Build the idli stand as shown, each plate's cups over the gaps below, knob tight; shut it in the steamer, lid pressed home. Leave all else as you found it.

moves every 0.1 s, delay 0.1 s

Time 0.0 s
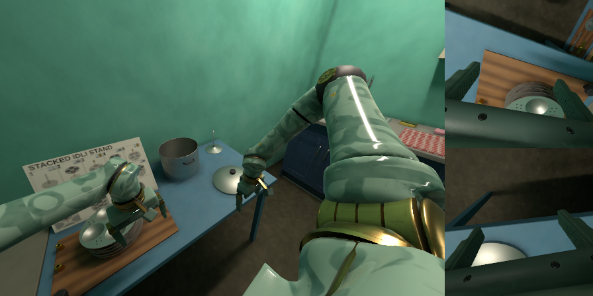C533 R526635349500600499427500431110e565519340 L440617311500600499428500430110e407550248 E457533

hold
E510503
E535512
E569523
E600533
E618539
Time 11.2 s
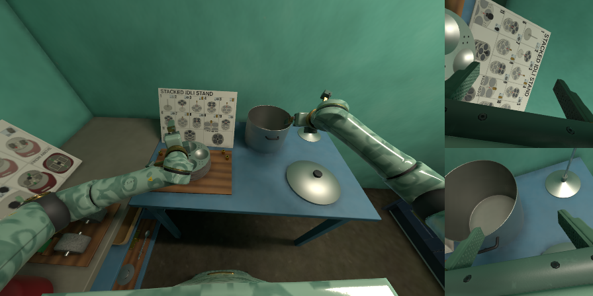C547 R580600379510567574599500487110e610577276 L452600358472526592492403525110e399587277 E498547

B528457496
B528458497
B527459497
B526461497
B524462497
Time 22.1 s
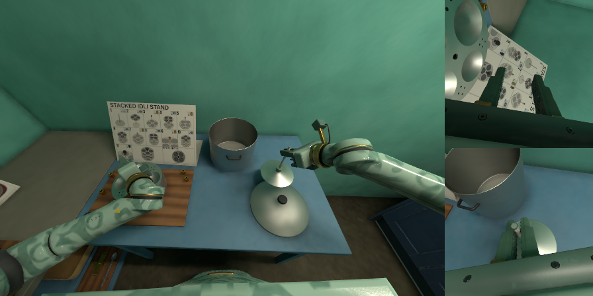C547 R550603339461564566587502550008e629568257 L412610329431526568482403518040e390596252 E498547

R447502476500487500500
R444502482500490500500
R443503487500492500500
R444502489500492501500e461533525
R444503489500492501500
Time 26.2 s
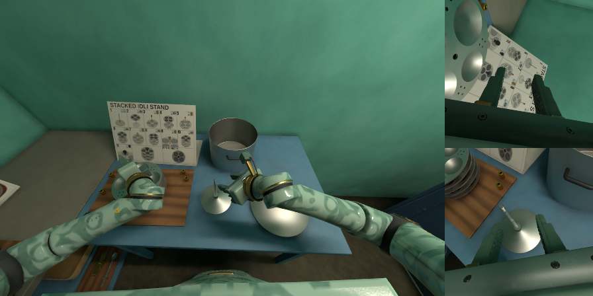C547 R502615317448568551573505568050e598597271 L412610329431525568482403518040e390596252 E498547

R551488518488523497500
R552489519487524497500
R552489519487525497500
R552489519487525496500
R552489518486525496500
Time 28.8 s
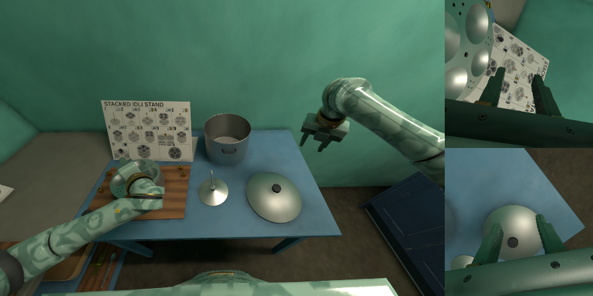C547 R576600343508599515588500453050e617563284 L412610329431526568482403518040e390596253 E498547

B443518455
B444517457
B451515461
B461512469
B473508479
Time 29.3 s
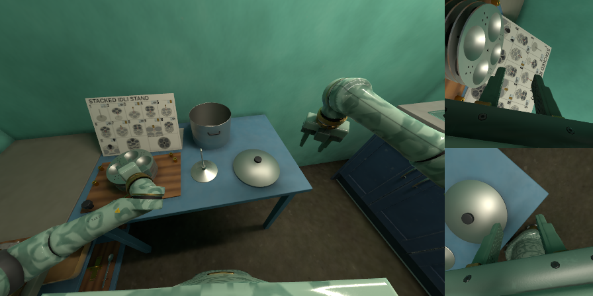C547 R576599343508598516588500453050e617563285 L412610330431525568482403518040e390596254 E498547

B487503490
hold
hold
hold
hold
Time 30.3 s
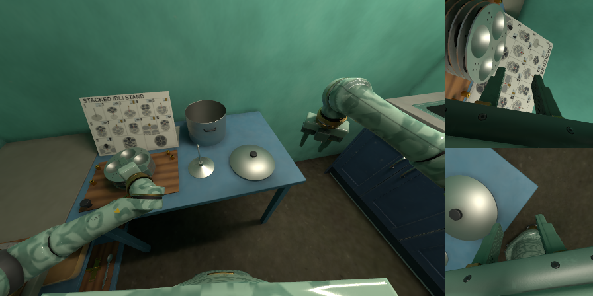C547 R576600343508598515588500453050e618563280 L412610329431526568482403518040e390596252 E498547

L503507502501499501474
L506515506503497503500
L510524509505495505500
L513529510505495506500
L512525509504496505500
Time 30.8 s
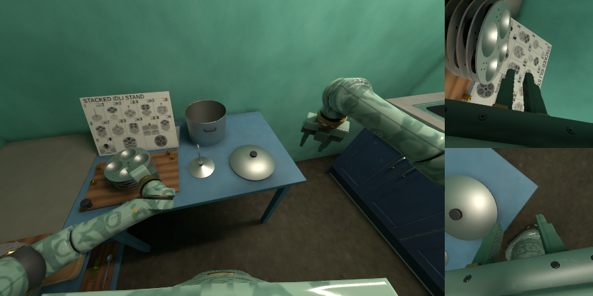C547 R576600343508598515588500453050e618563280 L415618332426518565486402512014e395600254 E498547

L508518506503497504500
L504509503
hold
hold
hold
L499508500502500502500
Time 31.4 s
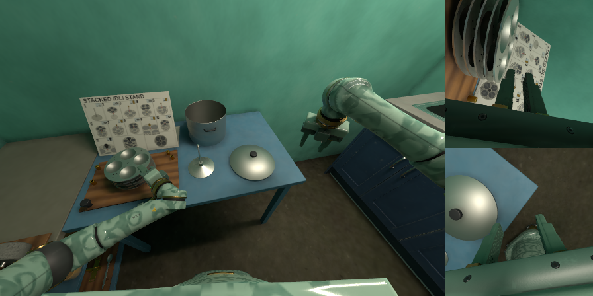C547 R576600343508598515588500453050e618563280 L418624335423512563491401508014e404604257 E498547

L498517501504500504500
L496522503505500505500e506501505
L493521504505500506500
L490514508504500504500
L488507510
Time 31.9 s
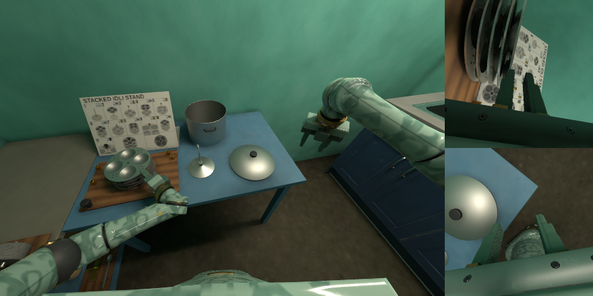C547 R576600343508598515588500453050e618563280 L416632336422502563499400501014e406605258 E498547

L487502510
L488500509
L493499505
L497499502
hold
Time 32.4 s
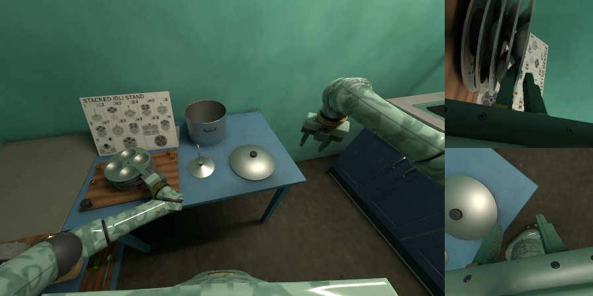C547 R576600343508598515588500453050e618563280 L410634341422500563499400500014e405603261 E498547

hold
L500500500500500500486
hold
hold
hold
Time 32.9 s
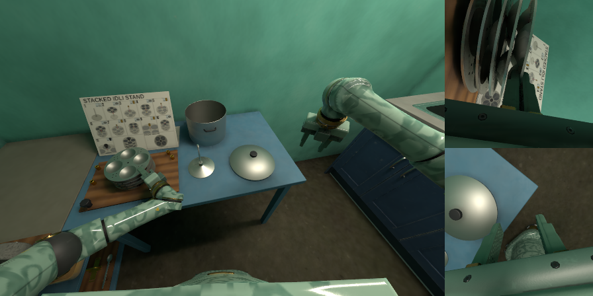C547 R576600343508598515588500453050e618563280 L410634341422501563499400500003e405603261 E498547

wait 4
L499498499
hold
L500499499
hold
hold
L500489500500500501500
L501478500500501501500
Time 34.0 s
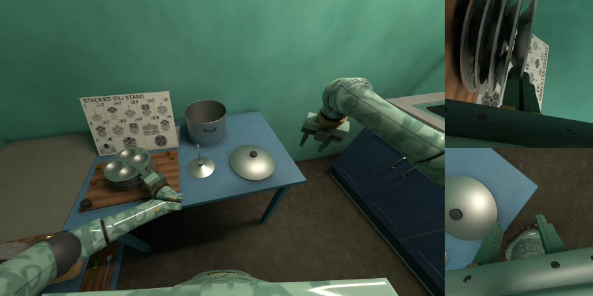C547 R576600343508598515588500453050e618563280 L410634341422501563499400500003e405603261 E498547

L506470500501505501500
L513468500501510501500e482487502
L521473502501515501500
L527481503500519501500
L532486503500522501500
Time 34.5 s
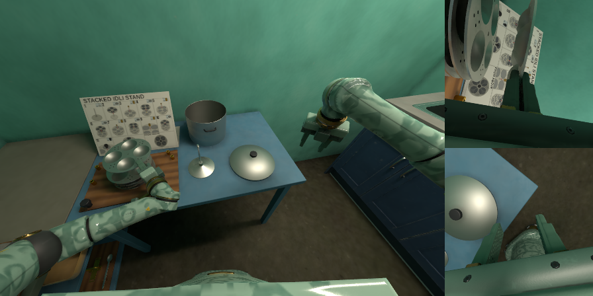C547 R576600343508598515588500453050e618563280 L415621341432500573500400500003e397598261 E498547

L532486502501523501500
L532486501501523500500
L533487501500523500500e486478510
L537487501500523501500e489479512
L541488501501523501500e494482513
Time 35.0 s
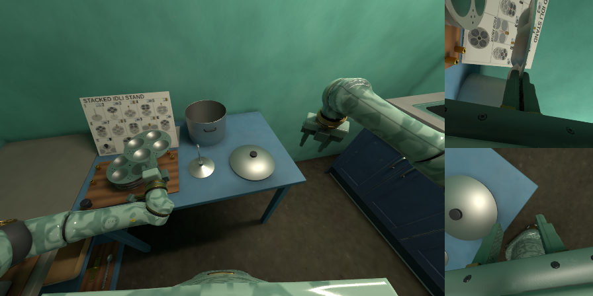C547 R576600343508598515588500453050e618563280 L432614343467500595500400500003e388588264 E498547

L548492500501522500500e502489515
L555495499500520500500e510495518
L558499499500518500500e518501519
L555500499500516500500e521503518
L543501498500512500500e518503515
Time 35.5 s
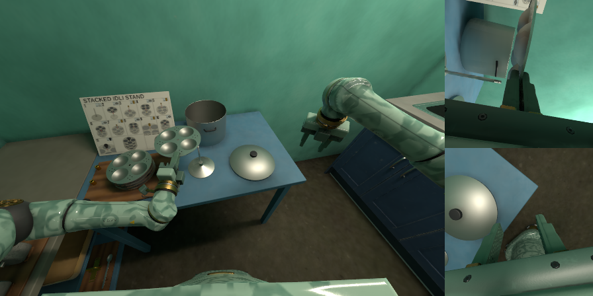C547 R576600343508598515588500453050e618563280 L458610343505500600501400500003e391583273 E498547

L530501498500508500500e514502511
L515500499
hold
hold
L500499500
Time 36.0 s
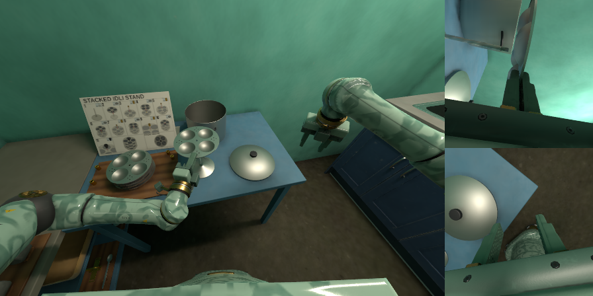C547 R576600343508598515588500453050e618563280 L472611342517501599501400500003e396584277 E498547

L500500500501500500500
L501504500
L501509499
L501512498501499499500
L500513499
L500512499
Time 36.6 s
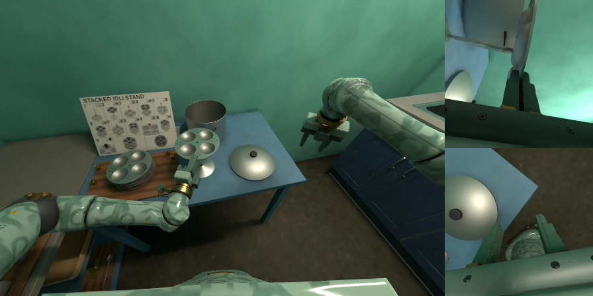C547 R576600343508598515588500453050e618563280 L472614342517500599500400499003e398586277 E498547

L500512500
L500511500
L500510499
L500507499
hold
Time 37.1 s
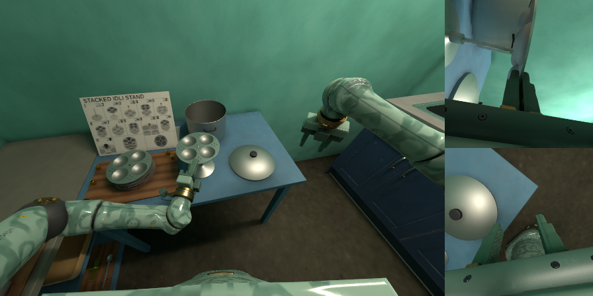C547 R576600343508598515588500453050e618563280 L472621342516499599500400499003e400589275 E498547

L500500500500500500500
hold
hold
L500510500e504501502
L500522500500500500500
L500532499498500500500
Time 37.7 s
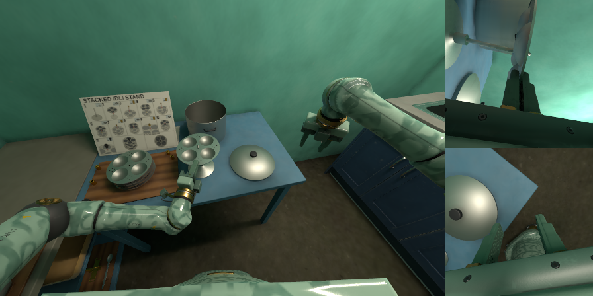C547 R576600343508598515588500453050e618563280 L472623342516500599500400500003e401589276 E498547

L500536499495500501500
L500531499492500502500
L500524500490500502500
L500518500492500501500e502498504
L500514500
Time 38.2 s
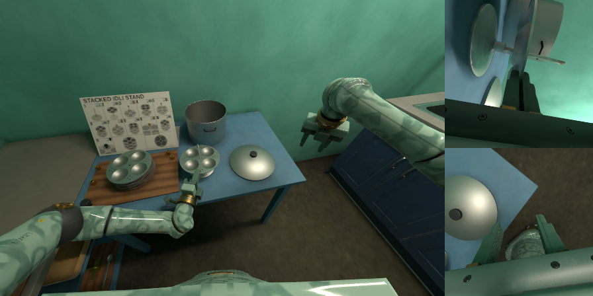C547 R576600343508598515588500453050e618563280 L472640342516511598502401510003e405593274 E498547

L500509499499500500500
L500503499499500500536
hold
L500500500
L500500500
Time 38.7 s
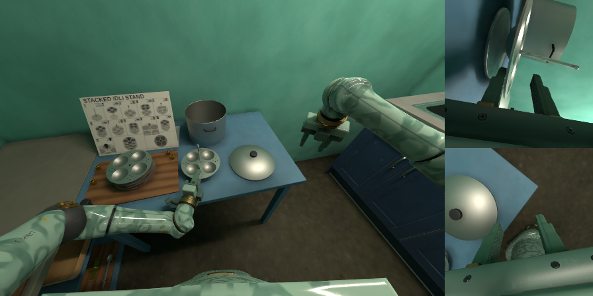C547 R576600343508598515588500453050e618563280 L472644342516515598502401515039e406593275 E498547

hold
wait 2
L498499490
L496498480500500501495
L493496477499501503500
L490491483498502505500
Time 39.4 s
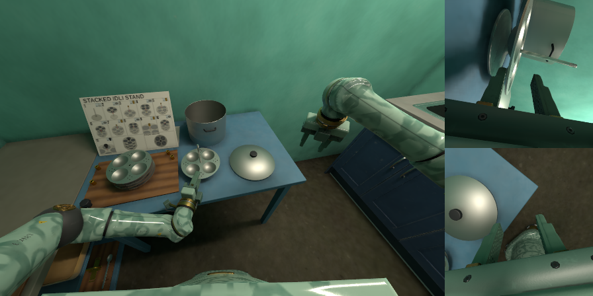C547 R576600343508598515588500453050e618563280 L472644338516515598503401515034e404594273 E498547

L487484498495503511500
L483477515491505518500e477463518
L479472526489507523500e477449524
L476470529487507525500e480444523
L474474531486507527500e486442522
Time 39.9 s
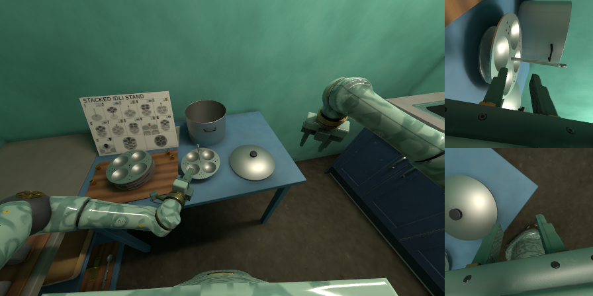C547 R576600343508598515588500453050e618563280 L463634340517531593528408525034e393580277 E498547

L472481533485508529500
L471493534485509530500
L470504533485508530500
L470515533485508530500
L469523533485508530500e525490519
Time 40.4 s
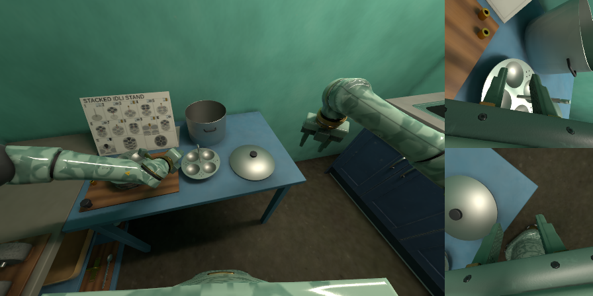C547 R576600343508598515588500453050e618563280 L448628357506561579573444538034e392553289 E498547

L471528531486507528500e524510514
L473531527487506525500e526517512
L479525521490505520500e524517509
L486516514493504514500e517515505
L492509506496502507500
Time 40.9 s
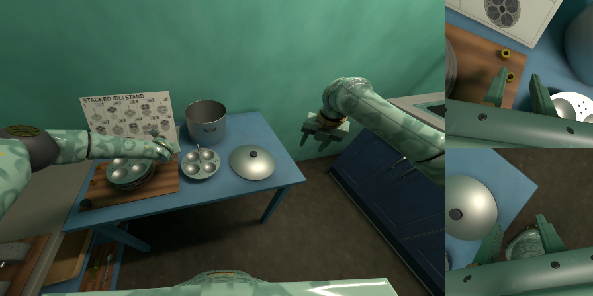C547 R576600343508598515588500453050e618563280 L434641373482575563593493535034e405555297 E498547

hold
hold
hold
hold
L500506499
L500512499
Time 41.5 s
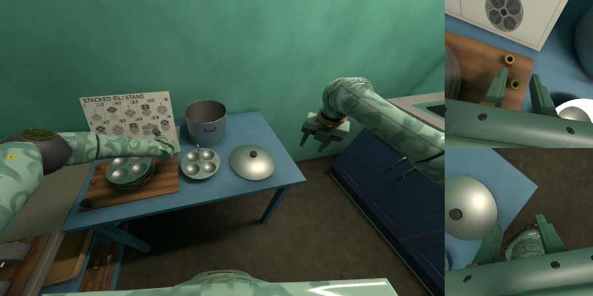C547 R576599343508598515588500453050e618563280 L432643375478576561594500534034e407557297 E498547

L501516499
L501516499
L501513499
L500510499
L500506499
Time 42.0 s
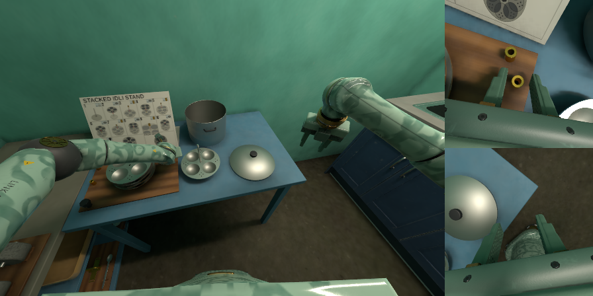C547 R576600343508598515588500453050e618563280 L432651375478576561594500534034e410562297 E498547

L500503500
hold
L500500499
L500499499500500501466
hold
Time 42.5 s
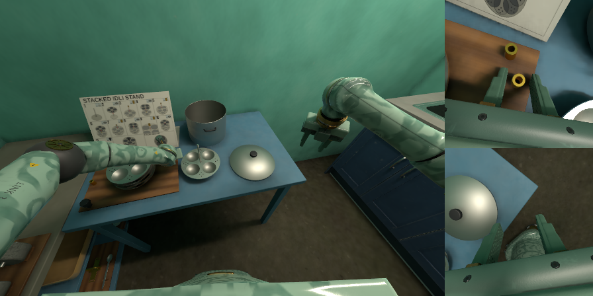C547 R576599343508598515588500453050e618563280 L432653375478576561594500534034e411564297 E498547

L500500500
hold
hold
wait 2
L500490499
L500479498500501500500
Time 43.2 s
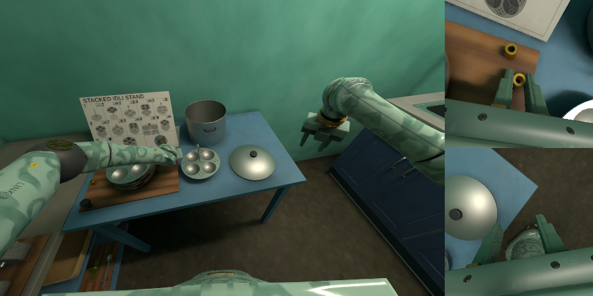C547 R576600343508598515588500453050e618563280 L432653374478576561594501534017e411564297 E498547

L504465496500503500500
L510457491500505500500
L520457483500510500500
L528462476500514500500e483470495
L533466472499517499500
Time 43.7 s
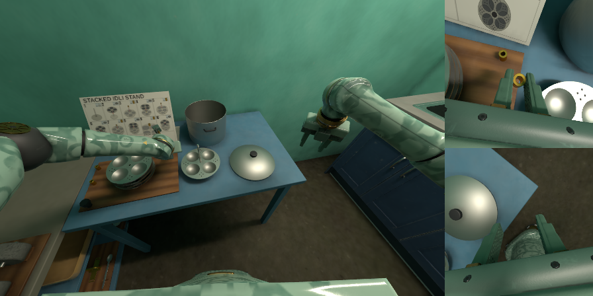C547 R576600343508598515588500453050e618563280 L438634369485576563597501523017e402552296 E498547

L535469470499518499500
L536471468500518500500
L536471469500518500500
L536472471499518500500
L534474476499517500500
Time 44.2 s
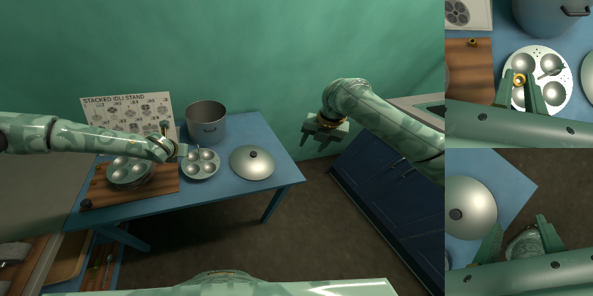C547 R576600343508598515588500453050e618563280 L457618354506576564600500490017e396540293 E498547

L530480492500513499500
L525486509500509499500
L517493518500505500500
L510498519500502500500
L505500511
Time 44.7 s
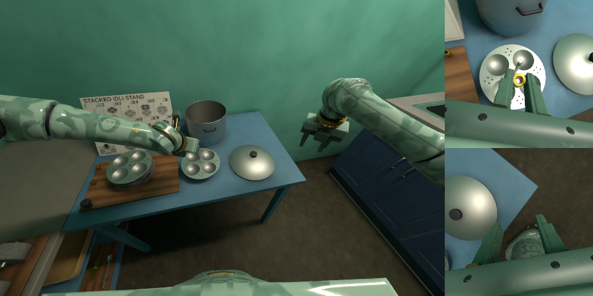C547 R576600343508598515588500453050e617563280 L470610355517577562596500473017e400534295 E498547

L501500503
hold
hold
L502501507
L504503514
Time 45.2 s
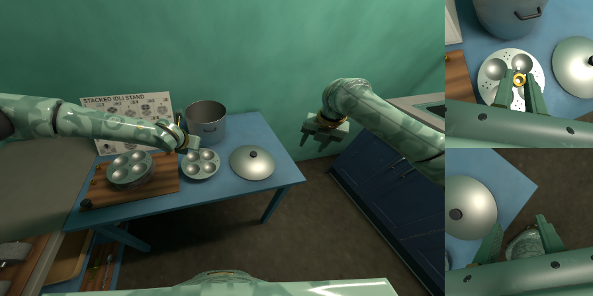C547 R576600343508598515588500453050e618563280 L470611357518577562596500473017e402534296 E498547

L504505515
L503508512
L501511506
L500512501
L500511499
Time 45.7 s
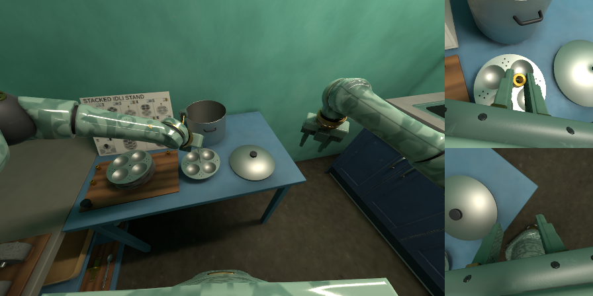C547 R576600343508598515588500453050e618563280 L472615363518577562596500473017e406537299 E498547

L500510499
L500507499
L500503500
hold
hold
